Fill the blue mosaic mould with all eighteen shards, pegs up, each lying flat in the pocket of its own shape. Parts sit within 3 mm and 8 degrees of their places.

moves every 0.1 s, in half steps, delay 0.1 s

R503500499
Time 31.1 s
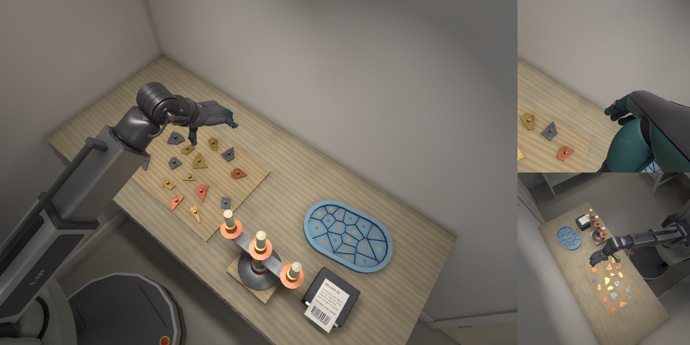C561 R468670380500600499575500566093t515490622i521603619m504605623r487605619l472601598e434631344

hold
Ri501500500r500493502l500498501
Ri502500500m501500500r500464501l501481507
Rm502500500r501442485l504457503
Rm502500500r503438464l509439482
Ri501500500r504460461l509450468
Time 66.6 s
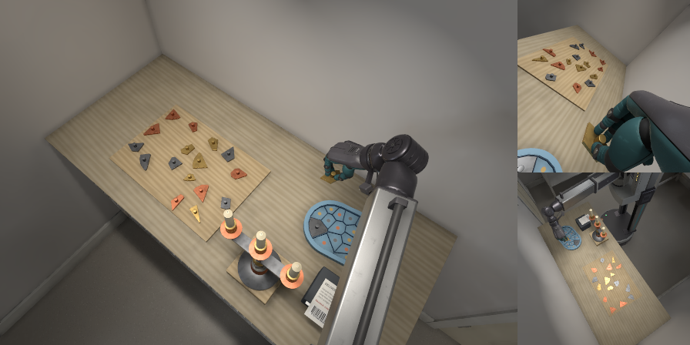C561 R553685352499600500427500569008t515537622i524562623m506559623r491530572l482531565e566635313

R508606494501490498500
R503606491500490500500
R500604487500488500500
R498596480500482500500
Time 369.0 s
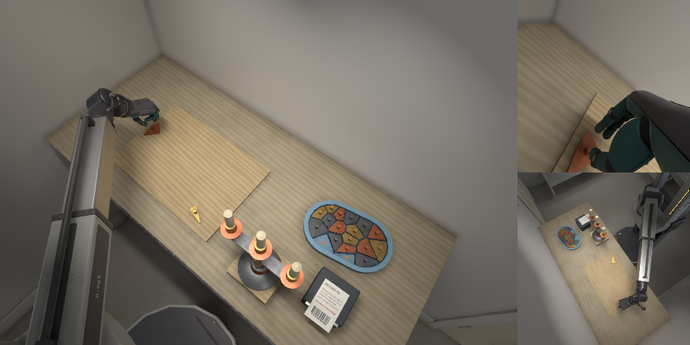C561 R399727435500600500567500575020t514529622i524565623m507565623r491531578l482533570e388674387

R502500501
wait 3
R503508497
R502520494
R504530495
R503534497
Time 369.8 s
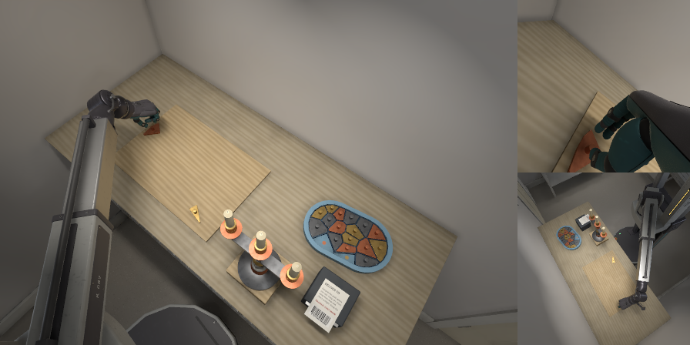C561 R399730435500600500567500575020t514529622i524565623m507565623r491531578l482533570e388676387

R503526499
R502518501
R502510501
hold
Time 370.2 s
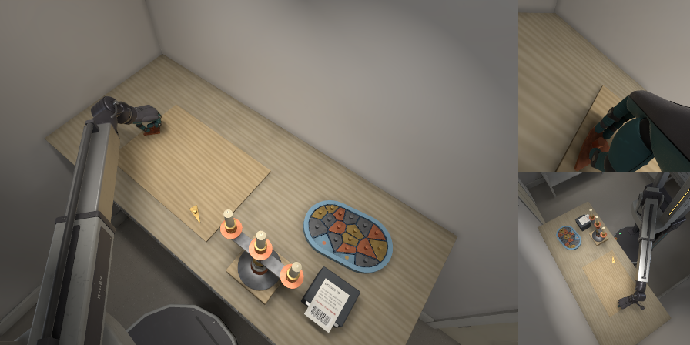C561 R399736434500600500567500575020t514529622i524565623m507565623r491531578l482533570e388681387

R503498499
Rt501504500i500496500m500496500
Rt501505500i500495499m500494500
Ri500495499m500494500
Rt500505500i500496500m500494500
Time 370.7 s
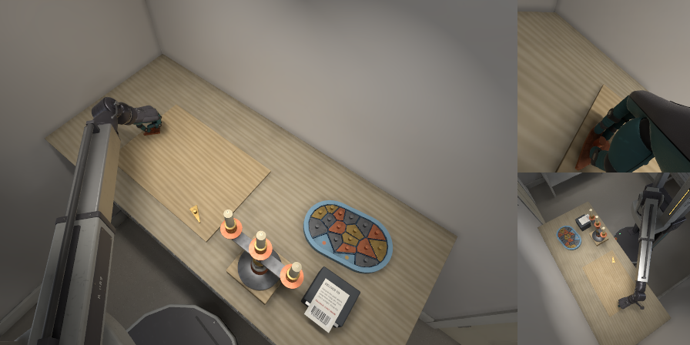C561 R399736434500600500567500575015t515532622i524562623m507562623r491531578l482533570e388682387

Rt500504500i500499500m500494500
Rt500504500m500498500
Rt500499500i500498500
Ri500496499
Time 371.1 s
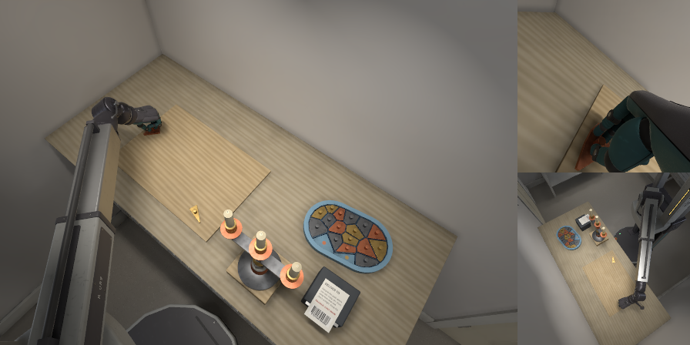C561 R399736434500600500567500575008t515535623i524559622m507558624r491531578l482533570e388682387

Ri500496499
Ri500496499
Ri500497499
Ri500497499
Rt500506498i499500500m499496498r500500498l501500499
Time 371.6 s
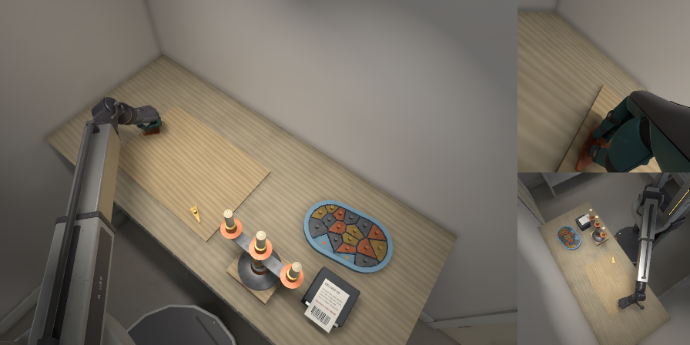C561 R399736434500600500567500575007t515533623i524554621m507558624r491531578l482533570e388682387

Ri500501500r500499496l501499498
Rt500506498l501499497
Ri500499500m500497499r500499496l501499497
Rr500499496l501500497
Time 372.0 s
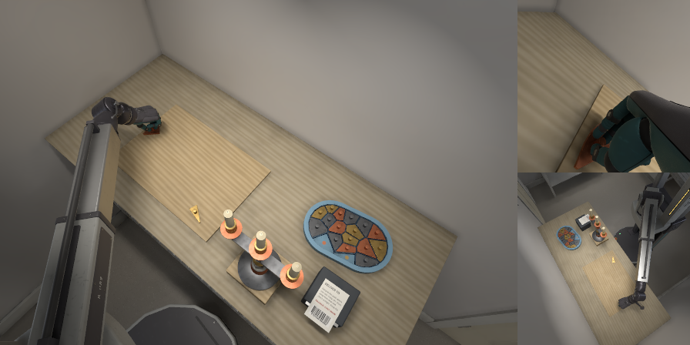C561 R399736434500600500567500575006t515535622i524555621m506557623r491530575l482532568e388682387

hold
hold
R502484501
R504466501
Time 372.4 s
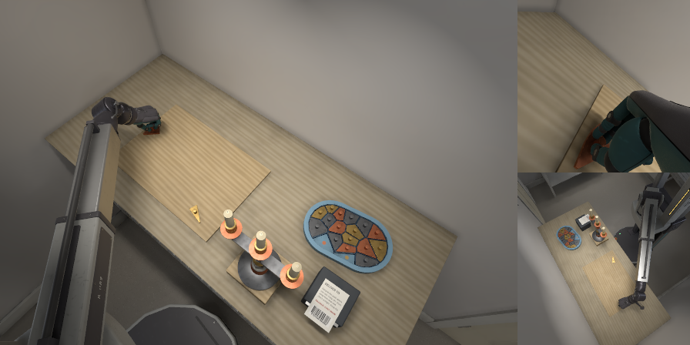C561 R399736434500600500567500575006t515535622i524554621m506557623r492530573l482532565e388682387

R514440503500498500500
R527418503500494500500
R547412506500488500500
R567416509500484500500
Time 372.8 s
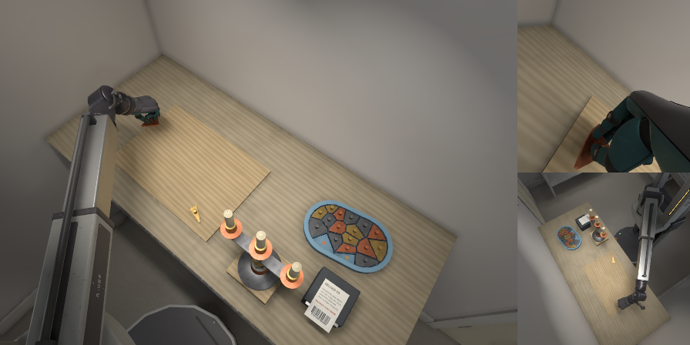C561 R402721435500600500564500577005t515535622i524554621m506557623r492530573l482532565e391671387

R574422507500484500500
R575422503500484500500
R575420497500482500500
R575420492500480500500
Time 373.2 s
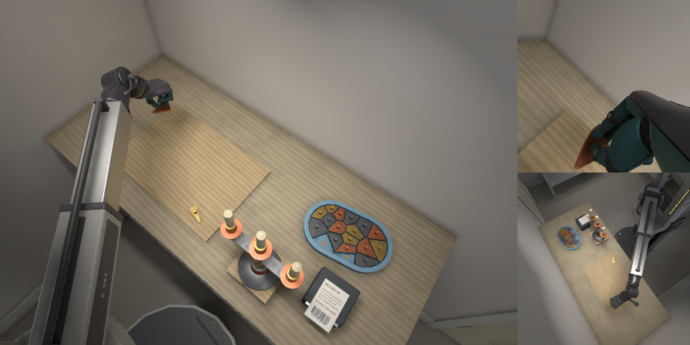C561 R418703437500600500553500585005t515535622i524554621m506557623r492530573l482532565e406656386

R574420488500482500500
R574422484500482500500
R573422479500482500500
R573422475500482500500
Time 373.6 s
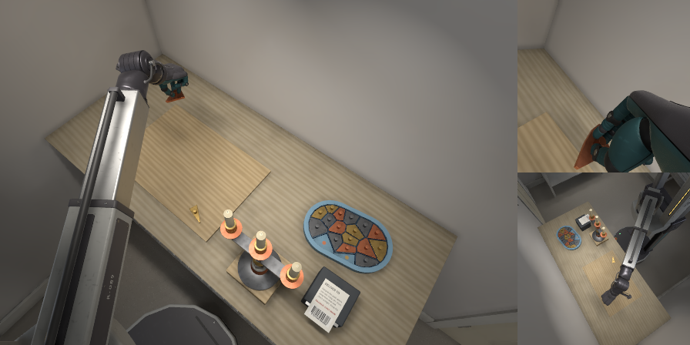C561 R434686434500600500540500591005t515535622i524554621m506557623r492530573l482532565e423640383

R573424468500480500500
R573428462500478500500t499504499r500500498
R575434456500478500500
R576440453500478500500
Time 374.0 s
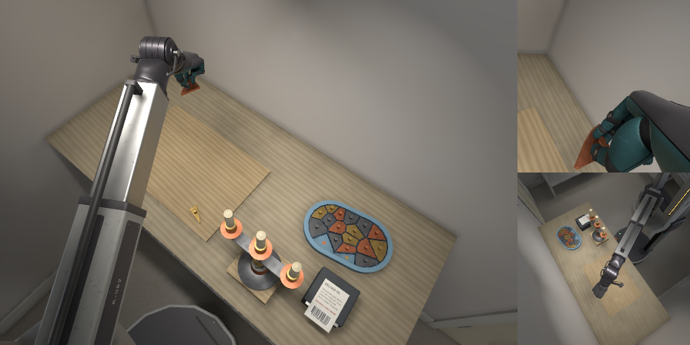C561 R449670427500600500525500597006t515535622i524554621m506557623r492530572l482532565e440626376

R581450446499476502500
R582462442499474502500
R583476438500474500500
R585488433498472499500
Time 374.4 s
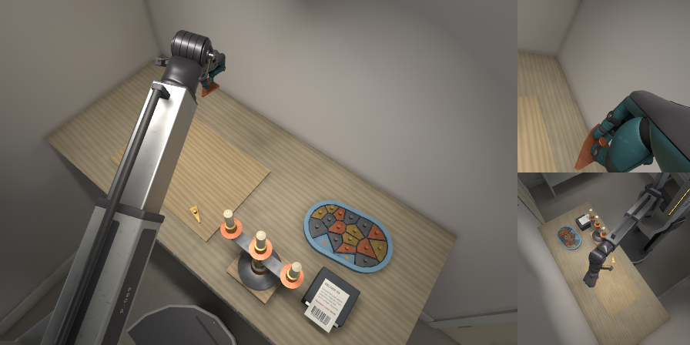C561 R467660415500600500506500600006t515535622i524554621m506557623r492530572l482532565e459617365

R582494431498472499500
R571498436500476500500
R551500450500482500500
R530500468497488501500
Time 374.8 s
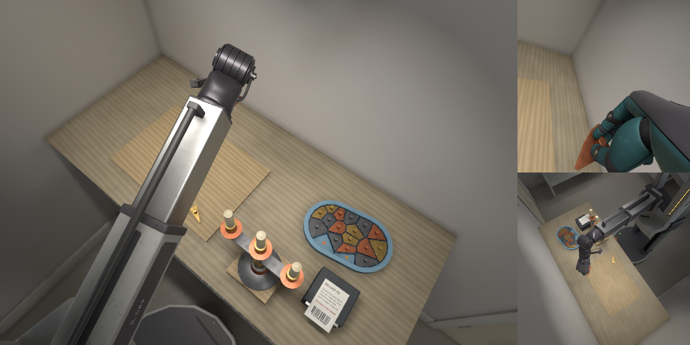C561 R483659401500600501487499599006t515535622i524554621m506557623r492530572l482532565e479616353

R516500484
hold
R503500499500500500500
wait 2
B501494500
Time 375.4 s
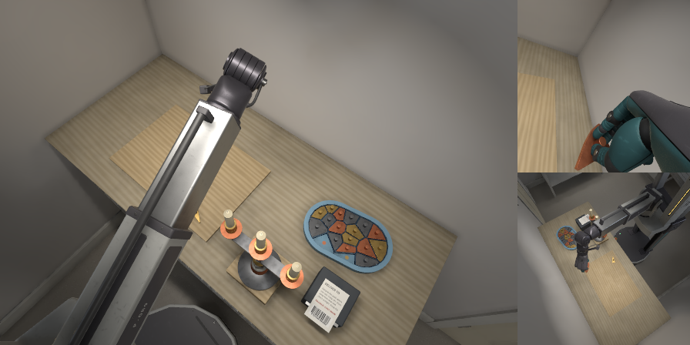C561 R485659398500600500483500598006t515535622i524554621m506557623r492530572l482532565e483616350

B503483500
B505471500
B507461500
B509452500
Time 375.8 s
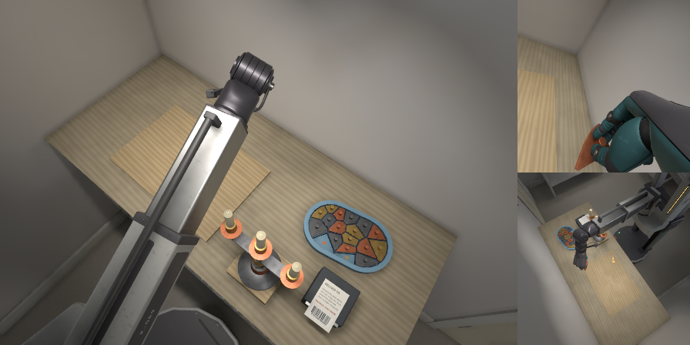C561 R491659393500600500483500599006t515535622i524554621m506557623r492530572l482532565e489616345

B511445500
B512441500
B512438500
B511438500
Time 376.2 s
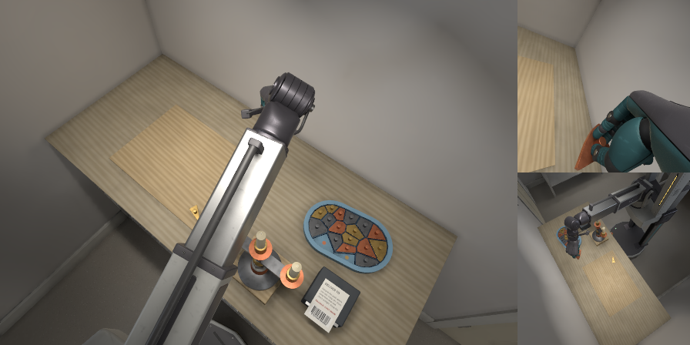C561 R511659379500600500483500599006t515535622i524554621m506557623r492530572l482532565e509616331

B511440500
B510447499
B509454499
B507462500
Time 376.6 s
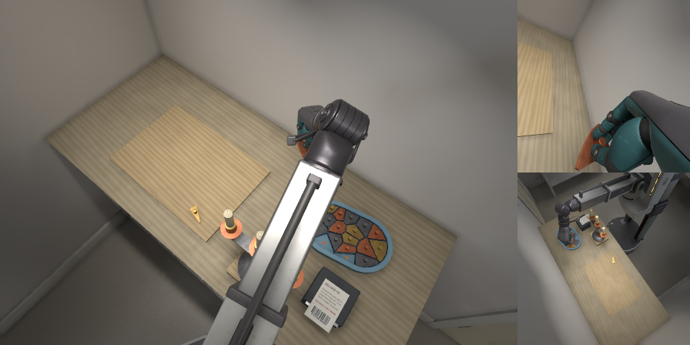C561 R532659363500600500483500599006t515535622i524554621m506557623r492530572l482532565e530616315

B505472500
B503484500
hold
hold
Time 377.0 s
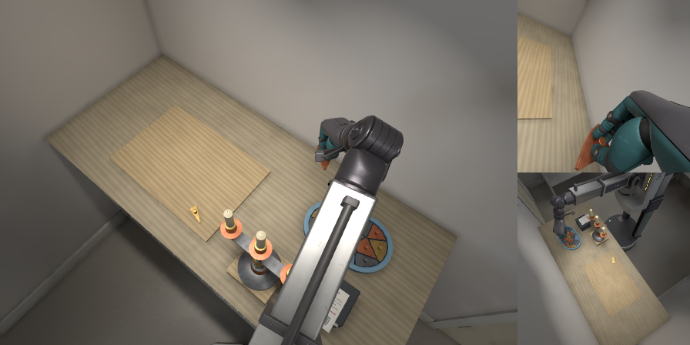C561 R542659356500600500483500599006t515535622i524554621m506557623r492530572l482532565e540616308

hold
hold
hold
R508500488500494500500
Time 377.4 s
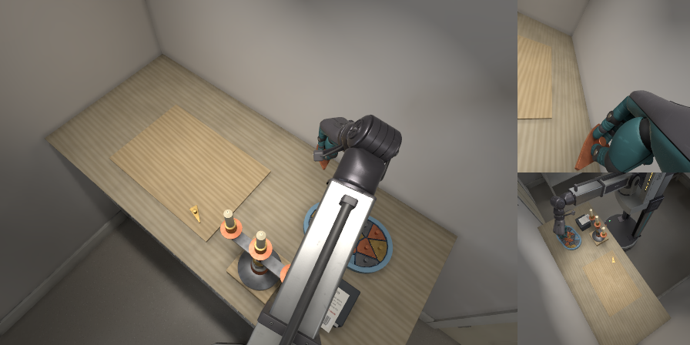C561 R542659356500600500483500599006t515535622i524554621m506557623r492530572l482532565e540616308

R513500475500488500500
R521498452500478500500
R528502433500470500500
R533520429499468502500
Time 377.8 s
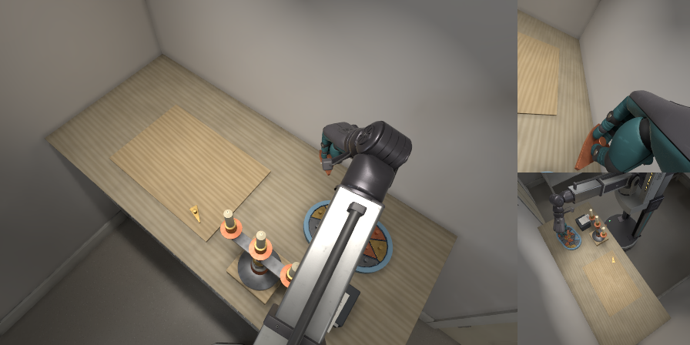C561 R545659350500600500474500596006t515535622i524554621m506557623r492530572l482532565e544616303

R534544434499466502500
R533572454500472500500
R530594475498480499500
R526606486497486501500
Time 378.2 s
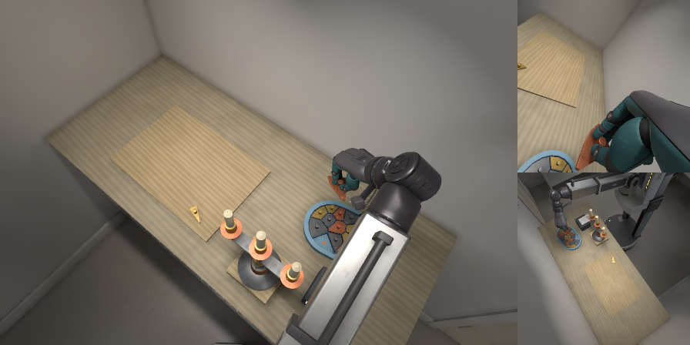C561 R551668337500600501452499588006t515535622i524554621m506557623r492530572l482532565e554624294

R520606490499488502500
R515604488500490500500
R511608487501490498500
R508606484501486498500
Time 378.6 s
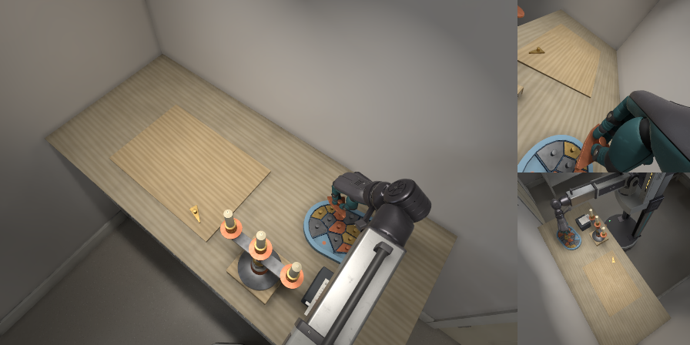C561 R555692334499600500444499583006t515535622i524554621m506557623r492530572l482532565e560644294

R504600478500484500500
R498588470500478500500
R494572462498472499500
R493556459498468499500
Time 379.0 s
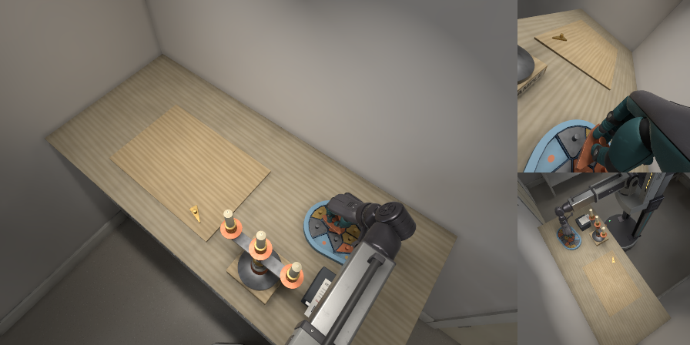C561 R556715330500600501433499574006t515535622i524554621m506557623r492530572l482532565e562664292

R494546462500470500500
R496538475500480500500
R499530491
R501518498
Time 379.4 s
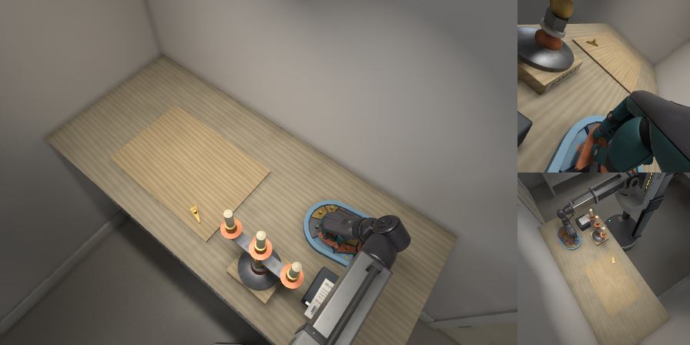C561 R554725322500600501420499560006t515535622i524554621m506557623r492530572l482532565e563673289

R503508499
hold
hold
hold
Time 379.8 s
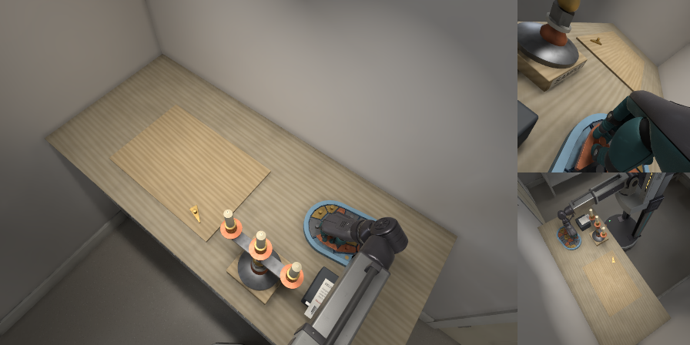C561 R554728322500600500419500558006t515535622i524554621m506557623r492530572l482532565e563675289

R500500500500498500500
R498504499
R496508499
R495510496
R497510497
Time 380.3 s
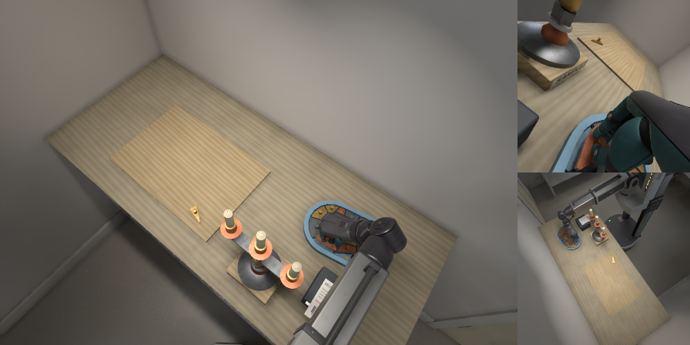C561 R554729322500600500418500558006t515535622i524554621m506557623r492530572l482532565e563676290

R500510500
R502512501
R503512499
R503510499
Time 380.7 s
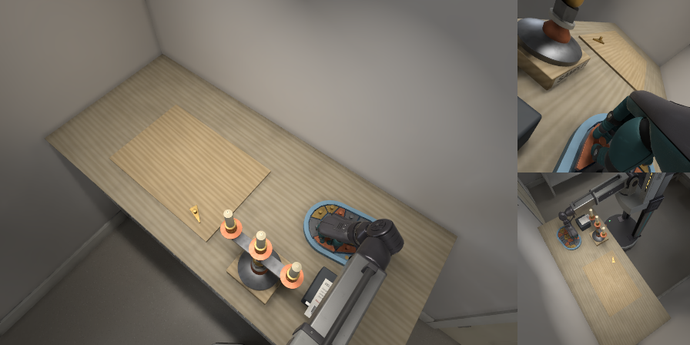C561 R553732322500600500418500558006t515535622i524554621m506557623r492530572l482532565e562678289

R502510501
R502510501
R503508499
hold
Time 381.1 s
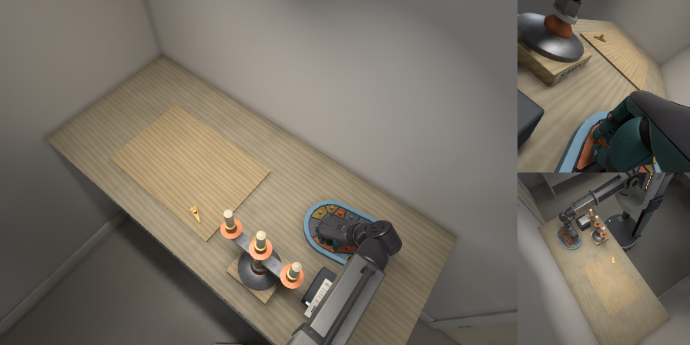C561 R553734322500600500418500558006t515535622i524554621m506557623r492530572l482532565e563680290

hold
hold
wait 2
R501500498
hold
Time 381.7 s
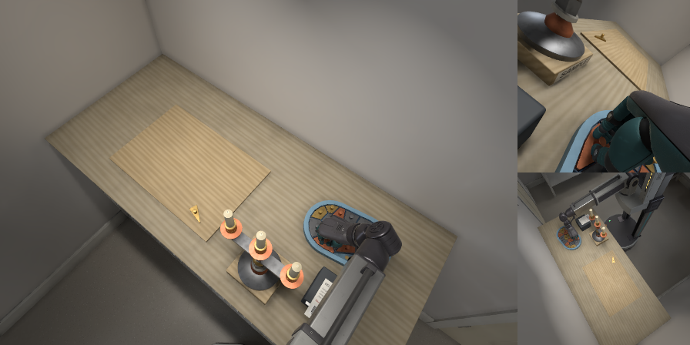C561 R553735322500600500418500558006t515535622i524554621m506557623r492530572l482532565e563681289

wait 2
Rt500502499m500498499r500500499
Rt500501500m500499500r500500499
Rt500499500i500501500m500501500r499500500
Rr499500500
Rt500499500i500502501m500502500r500500499
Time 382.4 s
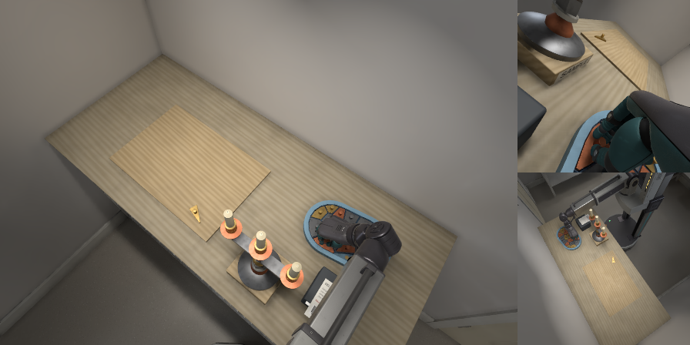C561 R553735321500600500418500558007t515534622i524554621m506558624r492530572l482532565e562681289

Rt500499500r501500500
Rt500496500i500505501m500505500
Rt500494500i500509502m500506500r500501502l500500502
Rt500496499m500505499r499501503
Rt500499500l500501502
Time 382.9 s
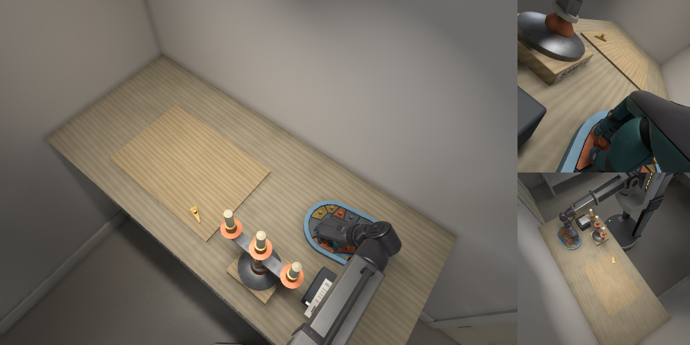C561 R553735321500600500418500558018t515529622i524562623m506564624r492530574l482531566e562681289

Rr499501503l500501502
Rt500501500l500501502
R503494499r500500502l500501502
R502482501l500500502
R503462503500502500500
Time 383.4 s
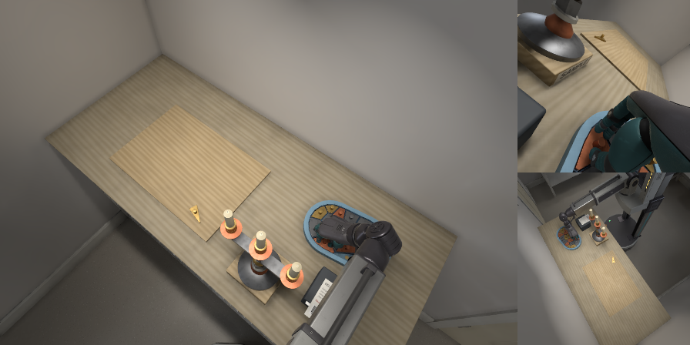C561 R553734321500600500418500558020t515530622i524565623m506565623r491531578l482533568e563680289

R506438506500508500500l500500502
R511432512499518502500
R517446523499528502500
R522450527500532500500
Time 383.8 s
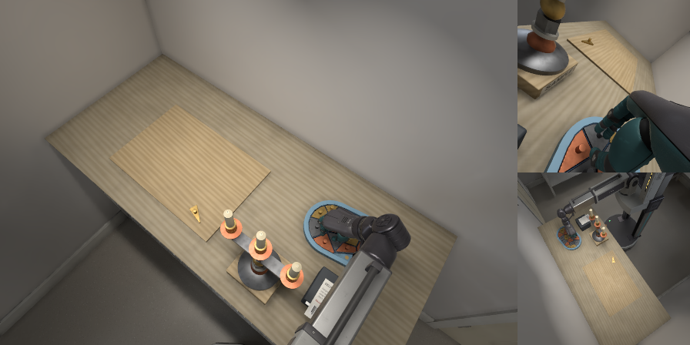C561 R554721324500600500424500565020t515530622i524565623m506565623r491531578l482532570e563670289

R521432524500532500500
R519410519500528500500
R515402512500522500500
R508398507502516501500
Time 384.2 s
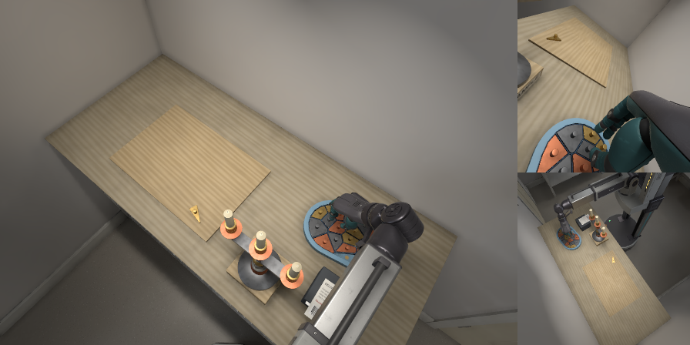C561 R559705329500600499441501581020t515530622i524565623m506565623r491531578l482532570e563657290

R503396503502514501500
R499398504500512500500
R493400508500514500500
R482406521500518500500
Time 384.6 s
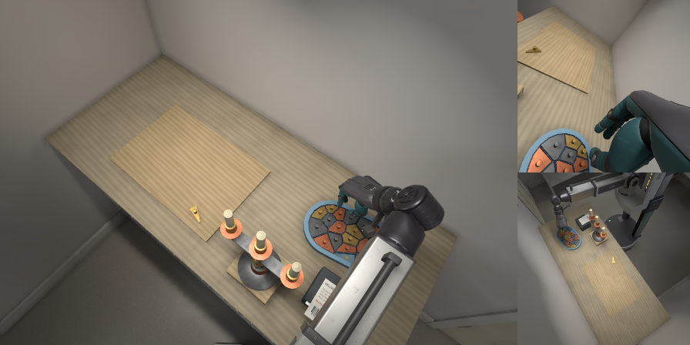C561 R559685330500600500449500586020t515530622i524565623m506565623r491531578l482532570e561638289

R471418541500524500500
R464438561500530500500
R456462576502534501500
R452478581502534501500
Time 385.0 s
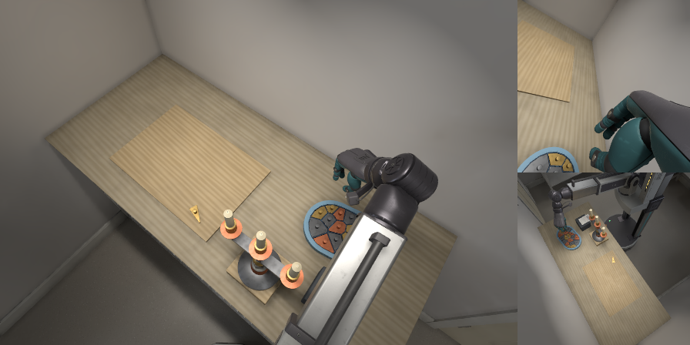C561 R551666341500600499469501595020t515530622i524565623m506565623r491531578l482532570e552623295

R450490582502534501500
R447496579502534501500
R444500574500536500500
R444500567500536500500
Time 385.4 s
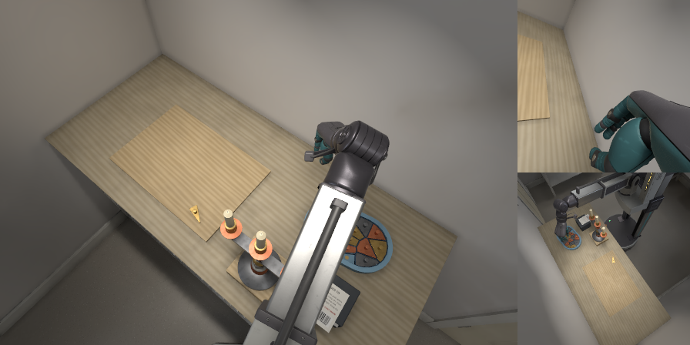C561 R539663359499600499495501600020t515530622i524565623m506565623r491531578l482532570e537620308

R445500559503534499500
R446502551503534499500
R448502545500536500500
R451500538500536500500
